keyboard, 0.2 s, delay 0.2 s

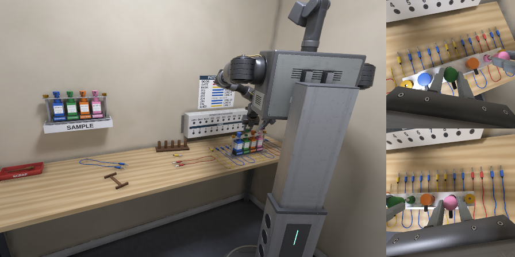R 544 477 1477, -31 87 39, 79 0 61, 30. L 418 477 1414, 2 87 50, 100 0 -4, 30. Base. Camera 1477, 2 33 94, 100 -5 0

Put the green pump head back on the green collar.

R> x30 L> f1 w1 x30
